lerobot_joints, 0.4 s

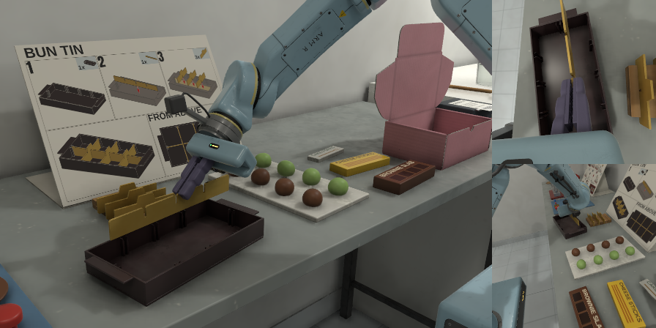R joints -19 40 22 99 48 41 56, 479 439 89, -12 75 -65, 99 16 1, 2. Torso joints 464. Camera -94 827 369, 71 -63 -33, -66 -75 2
{"j1.pos": -18.8, "j2.pos": 39.7, "j3.pos": 22.0, "j4.pos": 98.6, "j5.pos": 48.3, "j6.pos": 41.4, "j7.pos": 55.8, "grip.pos": 2, "t1.pos": 464.2}

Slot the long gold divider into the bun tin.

{"j1.pos": -18.3, "j2.pos": 39.7, "j3.pos": 23.6, "j4.pos": 101.3, "j5.pos": 51.1, "j6.pos": 39.1, "j7.pos": 53.2, "grip.pos": 0, "t1.pos": 464.3}
